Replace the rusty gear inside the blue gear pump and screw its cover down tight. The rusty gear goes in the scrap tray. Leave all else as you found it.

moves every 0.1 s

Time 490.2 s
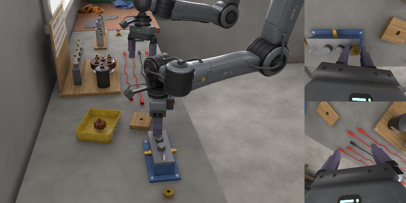C530 R490612524497599485422507563094e575576558 L505638439500600500505500600035e583579450

hold
hold
hold
L500500500500488500500
L500500500500474500500
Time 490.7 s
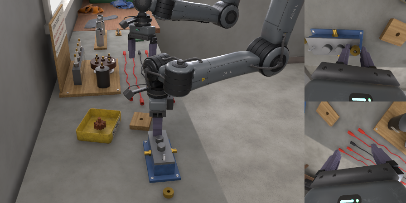C530 R490612524497599485422507563094e575576558 L504638439500600500498500600035e584579450

L500500500500461500500
L500500500500451500500
L501500500500446500500
L500500500500445500500
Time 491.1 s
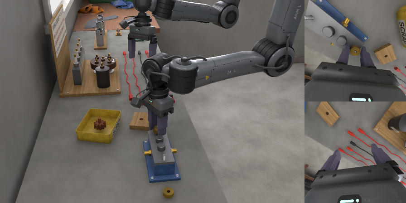C530 R490612524497599485422507563094e575576558 L505638439500600500433500575035e588580450

L500500500499446500500
L500499500499446500500
L500500500500446501500
L500500500500446501500
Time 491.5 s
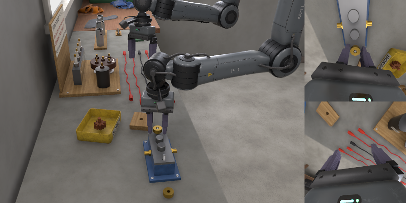C530 R490612524497599485422507563094e575576558 L504638439500600500400500501035e592580449

L500500500500446500500
L500500500500446500500
L500500500499446500500
L500500500499445500500
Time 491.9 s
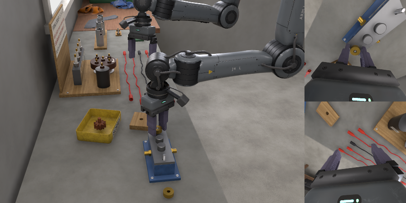C530 R490612524497599485422507563094e575576558 L504638439500600500432500426035e594580448

L500500500500446500500
L500500499500446500500
L500500500500446500500
L500500500500445500500
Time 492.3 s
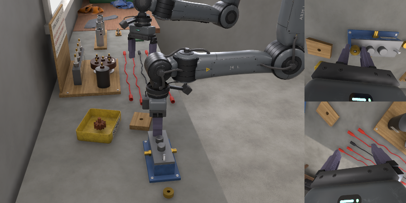C530 R490612524497599485422507563094e575576558 L504638439500600500509500400035e594580446

L500500500500445500500
L500500500499446500500
L500500500499446500500
L500500500500446501500
